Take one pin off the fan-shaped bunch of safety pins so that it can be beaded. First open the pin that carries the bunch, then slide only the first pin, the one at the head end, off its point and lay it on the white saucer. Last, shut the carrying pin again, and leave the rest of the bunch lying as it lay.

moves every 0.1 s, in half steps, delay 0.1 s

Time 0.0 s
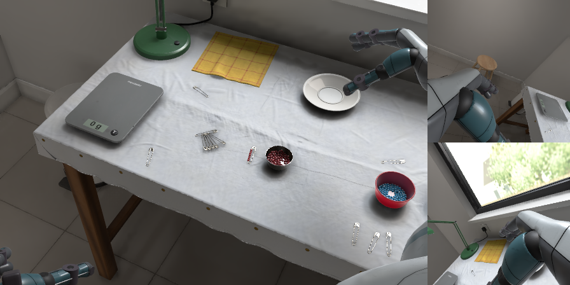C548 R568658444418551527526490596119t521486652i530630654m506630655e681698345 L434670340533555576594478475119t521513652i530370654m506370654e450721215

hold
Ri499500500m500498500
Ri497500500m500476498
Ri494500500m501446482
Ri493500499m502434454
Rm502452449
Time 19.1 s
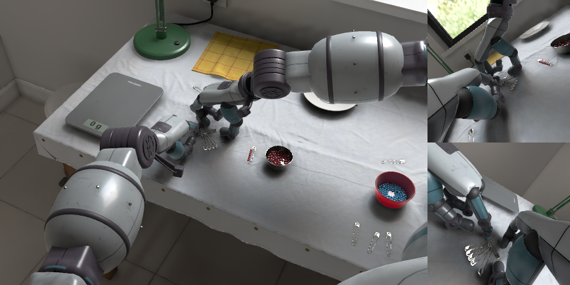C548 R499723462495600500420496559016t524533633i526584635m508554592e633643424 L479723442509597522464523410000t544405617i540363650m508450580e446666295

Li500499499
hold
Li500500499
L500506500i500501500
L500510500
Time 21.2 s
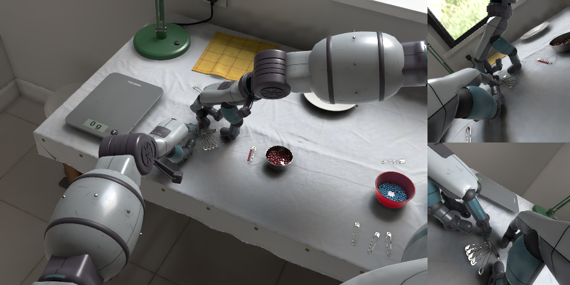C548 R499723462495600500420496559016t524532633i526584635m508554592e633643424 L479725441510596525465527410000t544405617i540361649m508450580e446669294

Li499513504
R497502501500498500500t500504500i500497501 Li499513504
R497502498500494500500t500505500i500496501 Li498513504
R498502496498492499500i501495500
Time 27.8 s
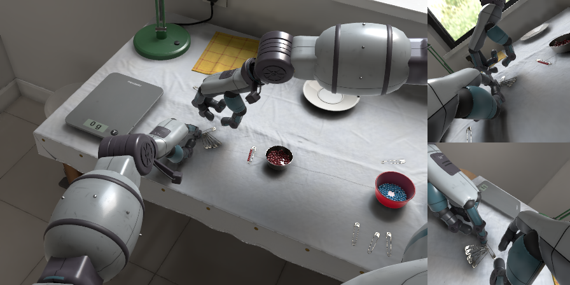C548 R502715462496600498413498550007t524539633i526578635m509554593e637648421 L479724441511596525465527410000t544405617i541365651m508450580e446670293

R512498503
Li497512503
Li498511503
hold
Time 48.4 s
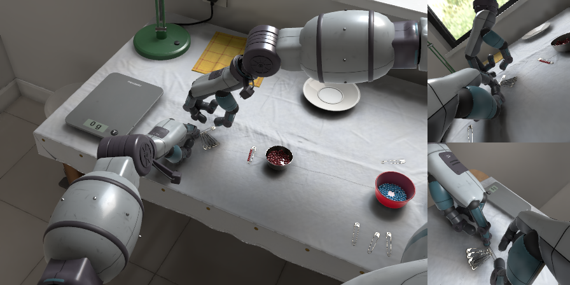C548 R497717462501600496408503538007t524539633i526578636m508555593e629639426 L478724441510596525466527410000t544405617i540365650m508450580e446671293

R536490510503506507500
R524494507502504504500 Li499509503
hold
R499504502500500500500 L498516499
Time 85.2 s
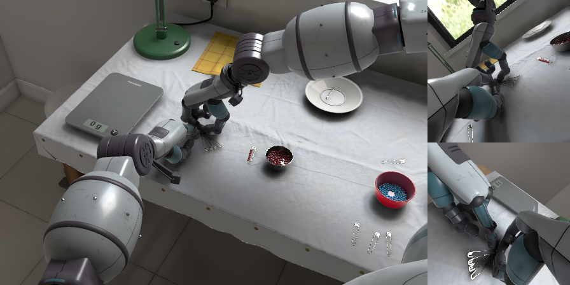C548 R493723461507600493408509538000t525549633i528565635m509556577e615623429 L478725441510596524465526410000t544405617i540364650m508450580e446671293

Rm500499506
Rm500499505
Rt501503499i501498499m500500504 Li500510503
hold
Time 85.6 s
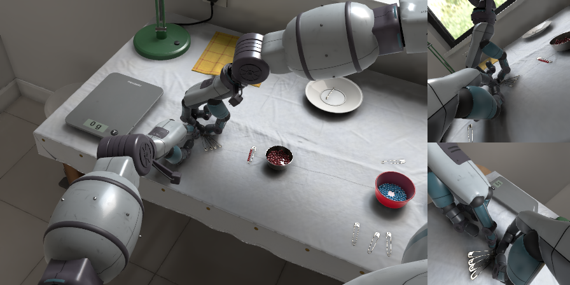C548 R493723461507600493408509538000t524548632i528566634m509555583e616623429 L478725441510596524465526410000t544405617i540364649m508450580e446671293

R500500504t500497500i499505500m500500504
R501494503t499487501i498515501m500499506
R501484503500504500500t500482501i498520501m500500507
R506480501500510500500i498515501m500500506
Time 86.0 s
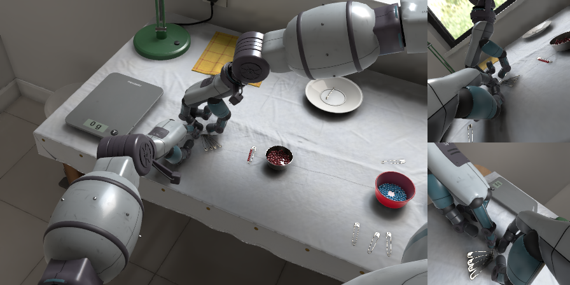C548 R493722461507600493408509538003t524541633i527575635m509554589e616623429 L478725441510596524465526410000t544405617i540364649m508450580e446671293

R511486502501520503500
R515494502502532504500
R516498500502536504500
R516496500503536502500i500499500 Li499511504
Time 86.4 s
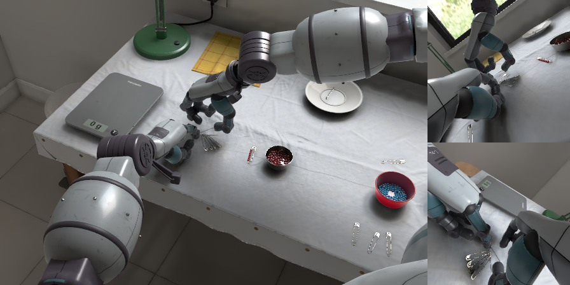C548 R496718461503600493416506554019t524531633i526586635m509554593e623629428 L478725441510596524465526410000t544405617i540364649m508450580e446671293

R516498500503536502500
R515496502503536502500
R516498500503536502500
R515496502503532502500
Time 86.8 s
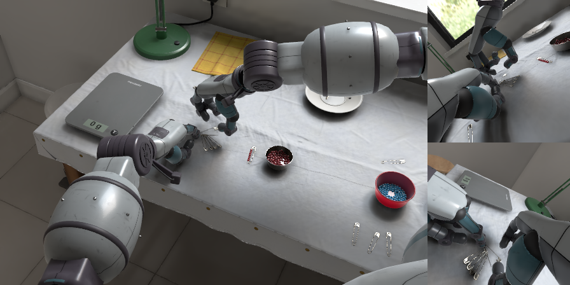C548 R499717460499600495433503574019t524531633i526585635m509554593e629639425 L478725441510596524465526410000t544405617i540364649m508450580e446671293

R508500502502520501500
Li500511504
hold
hold
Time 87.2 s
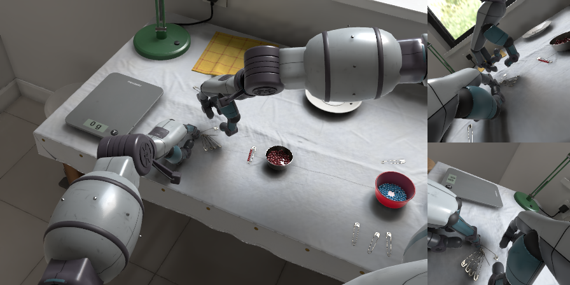C548 R501716460498600497443502582019t524531633i526585635m509554593e631643425 L478725441510596524465526410000t544405617i540364650m508450580e446671293

hold
L502512501489500507500
L502502501486500508500
L501494503
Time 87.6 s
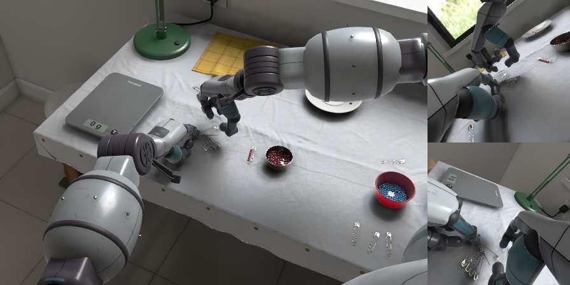C548 R501716460498600497442502582019t524531633i526585635m509554593e630642425 L478724441509597523465525410000t544405617i540365650m508450580e446671293

L502488501
L500490500i500508502
Li499507501
Li499505501
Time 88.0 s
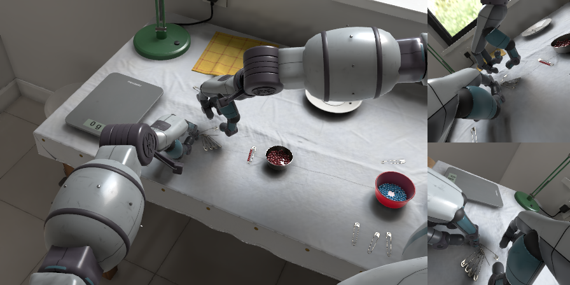C548 R501717461498600496442502582019t524531633i526585635m509554593e630642425 L478722441507598519465520409000t544405617i540372652m508450580e446667295

Li499503500
L500500500i499502500
L499494497503502499500i499500500
L500486500507502497500i500499500
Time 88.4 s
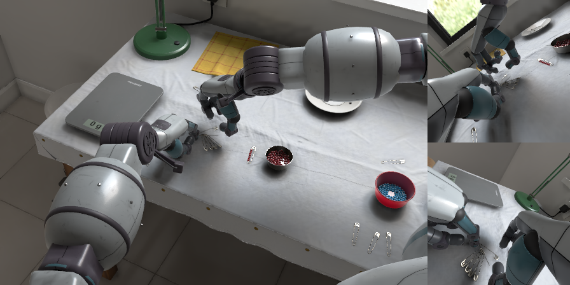C548 R500717461498600496442502582019t524531633i526585635m509554593e630642425 L478722441507598519464520409000t544405617i539374652m508450580e446666295

L506488506507500497500i501492498
L513496513i501491498
L513504510i501493498
L506506506
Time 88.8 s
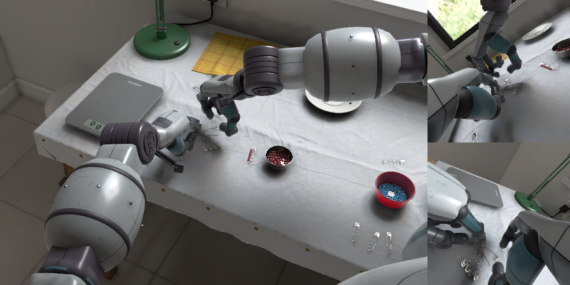C548 R500717461498600496442502582019t524531633i526585635m509554593e630642425 L479720442508597522464524410000t544405617i540366650m508450580e446667295

hold
L500502500
hold
hold
hold
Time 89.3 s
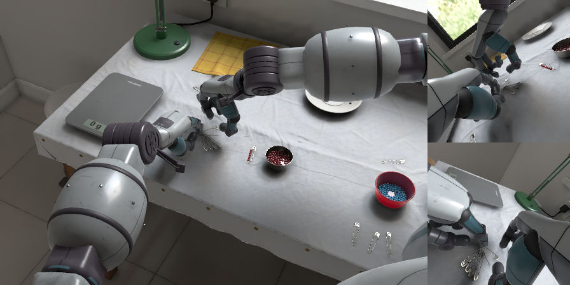C548 R501717461498600496442502582019t524531633i526585635m509554593e630642425 L480721443508597522464524410000t544405617i540364650m508450580e447668296

L500504500
L500508500
L500508500
hold
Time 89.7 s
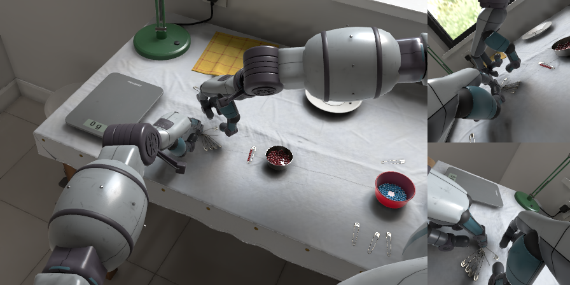C548 R500717461498600496442502582019t524531633i526585635m509554593e630642425 L480722443508597522464524410000t544405617i540364650m508450580e447668296

L498502499
hold
hold
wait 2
L501502503
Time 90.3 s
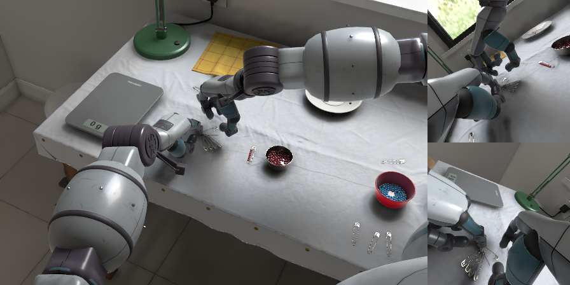C548 R500717461498600496442502582019t524531633i526585635m509554593e630642425 L479722443508597522464524410000t544405617i540364650m508450580e447669295

L500504504
L500504504501500498500
L499504502
hold
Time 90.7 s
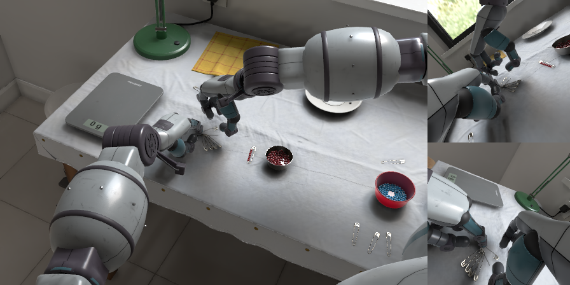C548 R500717461498600496442502582019t524531633i526585635m509554593e630642425 L480723443509597523464524410000t544405617i540364650m508450580e448669296

hold
L500502500
hold
hold
hold
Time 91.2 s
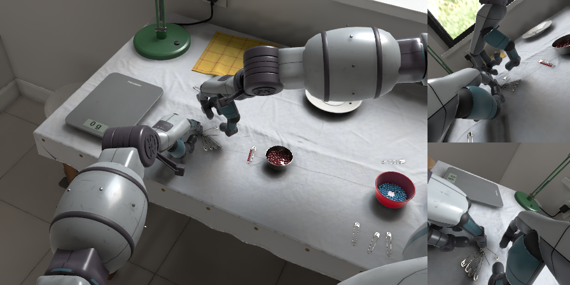C548 R500717461498600496442502582019t524531633i526585635m509554593e630642425 L479723443509597523465524410000t544405617i540364650m508450580e448670296

L500502500
L500506500
L501510498498498499500
L499512497
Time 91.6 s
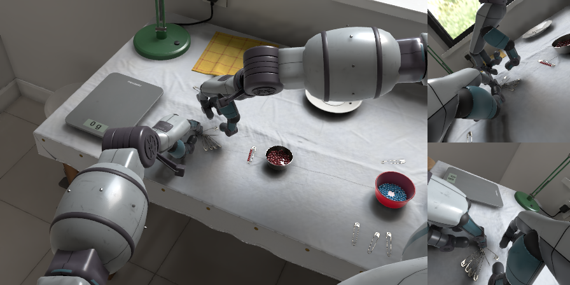C548 R501717461498600496442502582019t524531633i526585635m509554593e630642425 L479724443509597523465525410000t544405617i540363649m508450580e448670296

L499512497
L499512497499500502500
L498512499i499504501
L498512499i499505502
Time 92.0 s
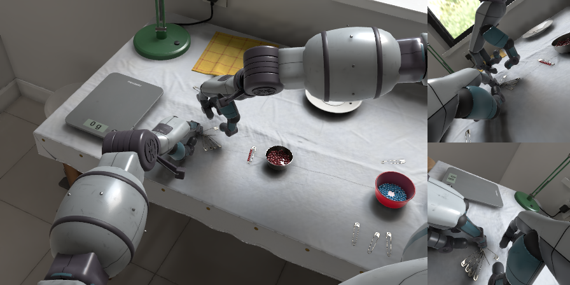C548 R501717461498600496442502582019t524531633i526585635m509554593e630642425 L479725443509597524466525410000t544405617i541360648m508450580e448671295

L499514497i499506503
L499514497i499506503
L498514499i499508503
L498514499
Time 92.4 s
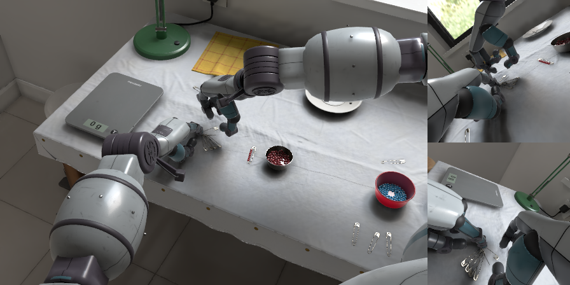C548 R501717460498600496442502582019t524531633i526585635m509554593e630642425 L479725442510596524466526410000t544405617i540358648m508450580e448672294

L498516499i499510504
Li499511504
Li499512504
Li499513505
